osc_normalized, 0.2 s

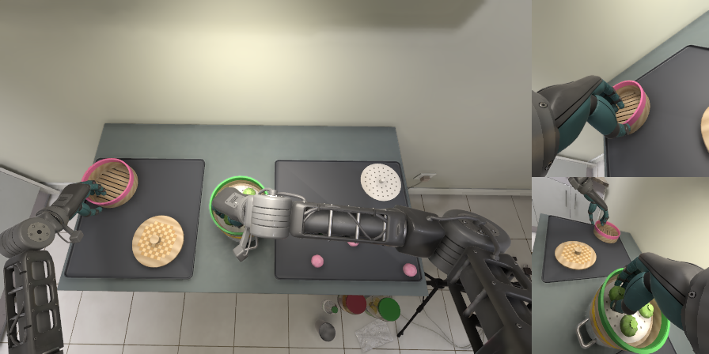R 354 93 175, -9 6 -99, 64 77 -1, 28, tips 15 23 124, 23 66 126, 6 67 125, -10 42 56. L 423 499 85, 15 0 -99, -99 1 -15, 34, tips 15 -22 124, 21 -71 125, 4 -72 125, -13 -72 122. Base. Head 0 69. Camera 216 0 818, 36 0 -93, 0 -100 0

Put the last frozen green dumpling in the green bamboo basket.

[-0.001, -0.001, -0.094, 0.000, 0.000, 0.000, 0.72, 0.000, 0.000, 0.000, 0.000, 0.000, 0.000, 0.000, 0.000, 0.000, 0.000, 0.000, 0.000, 0.000, 0.000, 0.000, 0.000, 0.000, 0.000, 0.29, 0.000, 0.000, 0.000, 0.000, 0.000, 0.000, 0.000, 0.000, 0.000, 0.000, 0.000, 0.000, 0.000, 0.000, 0.000, 0.000, 0.000]
